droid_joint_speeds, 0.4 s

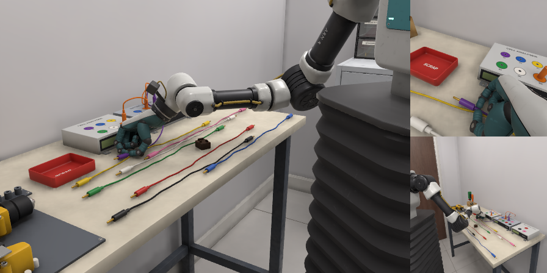R joints -2 35 97 19 -49 64, 487 -427 -3, 34 34 -88, 71 -70 0, 0, tips 18 35 106, 19 53 107, 6 45 64, -10 41 58, -21 42 52. Torso joints 362. Base. Camera 575 546 390, -27 -90 -33, -96 29 -1

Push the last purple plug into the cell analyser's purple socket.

[-0.01, 0.00, 0.11, -0.07, -0.14, 0.00, 1.00, 0.000, 0.010, -0.003, 0.000, -0.008, -0.002, 0.000, 0.000, 0.000, -0.002, 0.002, -0.001, 0.000, 0.001, -0.003, 0.000, 0.000, 0.000, 0.000]
